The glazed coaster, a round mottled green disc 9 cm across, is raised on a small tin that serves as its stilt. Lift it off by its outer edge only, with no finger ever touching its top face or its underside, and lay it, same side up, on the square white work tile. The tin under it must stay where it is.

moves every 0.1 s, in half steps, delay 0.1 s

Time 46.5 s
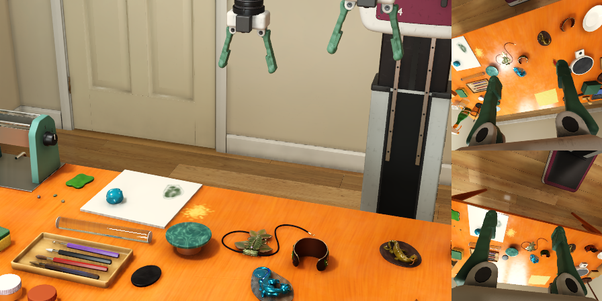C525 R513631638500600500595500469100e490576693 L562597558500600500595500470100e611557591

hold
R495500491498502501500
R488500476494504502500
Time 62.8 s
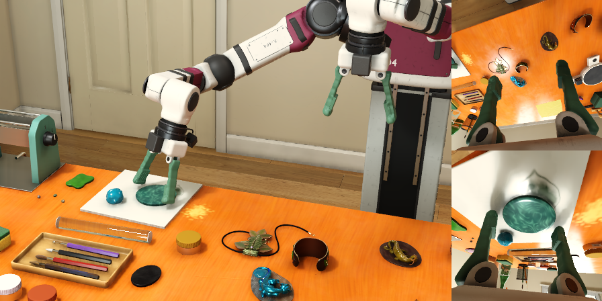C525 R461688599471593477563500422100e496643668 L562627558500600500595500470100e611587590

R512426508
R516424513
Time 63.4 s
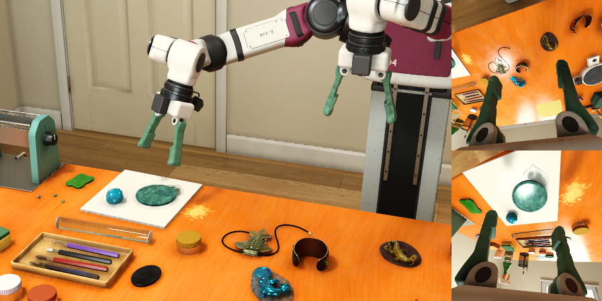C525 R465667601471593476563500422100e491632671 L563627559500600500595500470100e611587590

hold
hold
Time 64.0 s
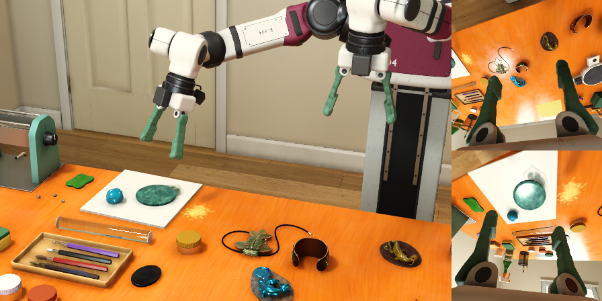C525 R466665602471593477563500422100e491630671 L562627558500600500595500470100e611587590

hold
hold
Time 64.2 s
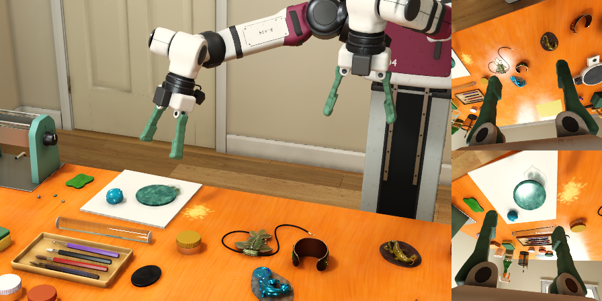C525 R466665602471593477563500422100e491630671 L562627558500600500595500470100e611587590

hold
hold
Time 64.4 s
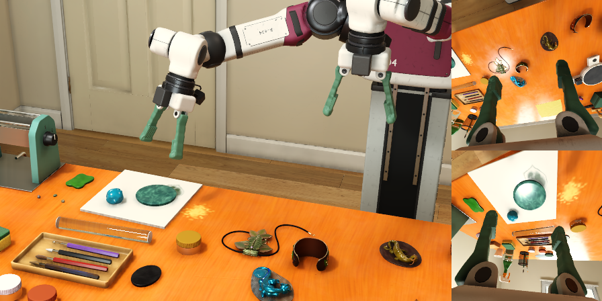C525 R466665602471593477563500422100e491630671 L562627558500600500595500470100e611587590

done
